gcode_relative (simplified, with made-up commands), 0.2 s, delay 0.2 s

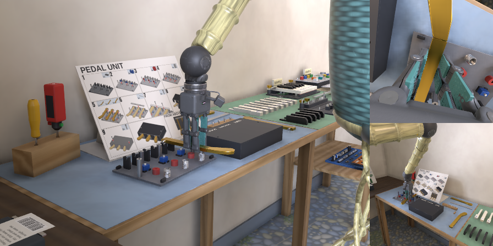R 628 -111 60, -1 0 -100, -7 100 0, 24. Camera -124 826 432, 62 -74 -26, -76 -65 0

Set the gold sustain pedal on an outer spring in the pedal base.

G91 G1 X-0.2 Y-0.1 Z-3.8 A0.0 B0.0 C0.0 S14.1
